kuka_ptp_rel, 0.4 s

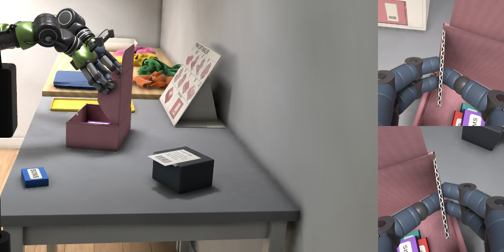R joints -16 6 100 23 -52 96, 654 -69 973, 71 -14 -69, -21 -98 -1, 0, tips 0 -7 142, 12 7 144, -12 9 144. L joints -9 3 105 27 -54 91, 647 127 978, 71 18 -68, 24 -97 0, 0, tips 0 7 142, 12 -8 143, -12 -8 144. Torso joints 696. Base. Camera 953 -1481 1284, -4 96 -28, 100 6 7

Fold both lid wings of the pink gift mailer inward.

R: PTP_REL {A1 4.13, A2 -6.04, A3 0.73, A4 20.82, A5 4.09, A6 -19.16}
R: SET_thumb({thumb_x 0.0, thumb_y 1.1, thumb_z -0.5})
R: SET_index({index_x 0.0, index_y -3.0, index_z -1.9})
R: SET_middle({middle_x 0.0, middle_y -1.2, middle_z -0.2})
L: PTP_REL {A1 5.05, A2 -5.69, A3 0.25, A4 20.62, A5 2.11, A6 -18.85}
L: SET_index({index_x 0.0, index_y 1.3, index_z 0.1})
